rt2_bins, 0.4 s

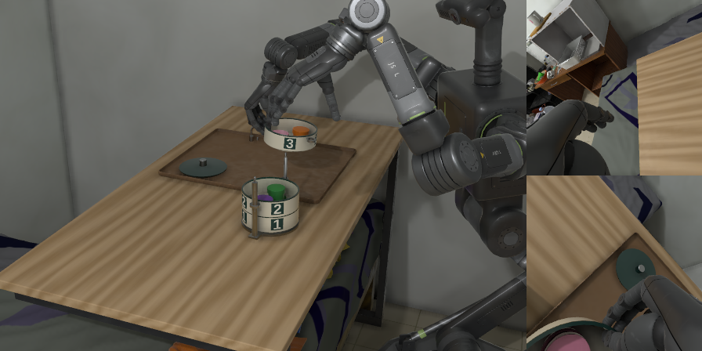R 545 -286 178, -30 9 -95, 91 -27 -31, 0, tips 16 41 124, 22 55 125, 4 55 125, -13 48 121, -27 51 109. L 525 318 424, 0 0 -100, -100 0 0, 96, tips 15 12 123, 21 -106 124, 4 -106 125, -13 -107 122, -28 -104 102. Base. Camera 709 1498 832, -8 -91 -41, -100 9 1

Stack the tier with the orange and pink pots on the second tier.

0 131 159 156 128 128 70 255 128 128 128 128 128 128 128 127 128 128 128 128 128 128 128 128 128 128 128 128 128 0 128 128 128 128 128 128 128 128 128 128 128 128 128 128 128 128 128 128
